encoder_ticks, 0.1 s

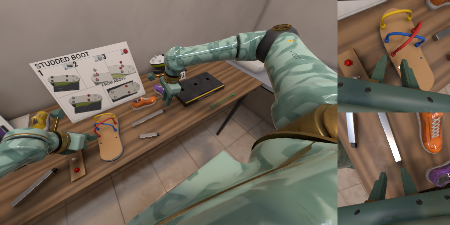R joints 102 55 -108 104 116 -77 -13, 490 -249 904, 4 19 -98, 99 -14 1, 30. L joints 75 46 -86 115 70 -67 52, 509 112 880, 41 -36 -84, -66 -75 0, 30. Torso joints 301. Base. Camera 144 -41 1329, 52 -33 -79, -54 -84 0
3212,2670,820,3231,3369,1174,1900,30,2907,2566,1073,3351,2850,1290,2638,30,301,0,0,2048

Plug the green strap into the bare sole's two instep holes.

3249,2726,781,3255,3351,1058,1918,30,2931,2583,1071,3371,2905,1267,2620,30,301,0,0,2048
